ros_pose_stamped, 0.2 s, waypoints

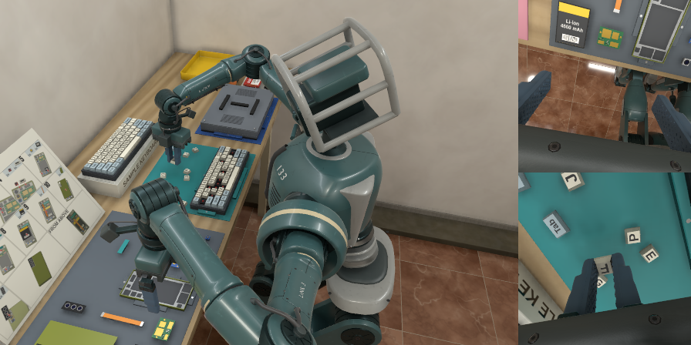R 500 -196 49, 0 0 -100, -98 22 -1, 18. L 289 344 205, 0 0 -100, 0 -100 0, 110. Base. Camera 35 795 887, 14 -76 -64, -97 -22 4
right_pose: {position: {x: 0.4995, y: -0.1960, z: 0.0487}, orientation: {x: -0.626, y: 0.780, z: -0.002, w: 0.001}}
right_gripper: {position: 0.0176}
left_pose: {position: {x: 0.2889, y: 0.3440, z: 0.2048}, orientation: {x: 1.000, y: 0.000, z: 0.001, w: 0.001}}
left_gripper: {position: 0.1100}
base: {forward: 0.0000, left: 0.0000, turn_left: 0.000}

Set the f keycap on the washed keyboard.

right_pose: {position: {x: 0.4486, y: -0.1809, z: 0.0537}, orientation: {x: -0.442, y: 0.897, z: 0.000, w: -0.003}}
right_gripper: {position: 0.0137}
left_pose: {position: {x: 0.2889, y: 0.3441, z: 0.2047}, orientation: {x: 1.000, y: 0.000, z: 0.001, w: 0.001}}
base: {forward: 0.0000, left: -0.0002, turn_left: 0.000}
